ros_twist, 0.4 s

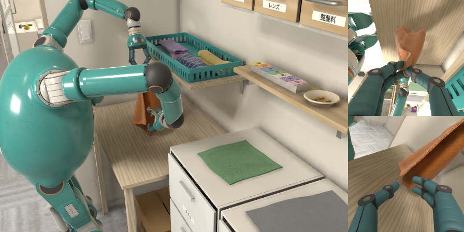R 384 -64 161, -7 90 -42, 70 35 63, 27, tips 0 -23 145, 12 21 147, -12 21 147. L 399 92 354, 0 -38 -93, 100 0 0, 0, tips 0 6 143, 12 -8 145, -12 -8 146. Base. Camera -68 -1414 868, 34 83 -43, 92 -39 -3

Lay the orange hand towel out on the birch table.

right_twist: {linear: {x: -0.006, y: 0.025, z: -0.008}, angular: {x: -0.03, y: 0.60, z: -0.22}}
right_gripper: {position: 0.027}
right_thumb: {thumb_x: 0.000, thumb_y: 0.000, thumb_z: 0.000}
right_index: {index_x: 0.000, index_y: 0.000, index_z: 0.000}
right_middle: {middle_x: 0.000, middle_y: 0.000, middle_z: 0.000}
left_twist: {linear: {x: 0.000, y: 0.000, z: 0.000}, angular: {x: 0.00, y: 0.00, z: 0.00}}
left_gripper: {position: 0.000}
left_thumb: {thumb_x: 0.000, thumb_y: 0.000, thumb_z: 0.000}
left_index: {index_x: 0.000, index_y: 0.000, index_z: 0.000}
left_middle: {middle_x: 0.000, middle_y: 0.000, middle_z: 0.000}
cmd_vel: {linear: {x: 0.000, y: 0.000}, angular: {z: 0.000}}
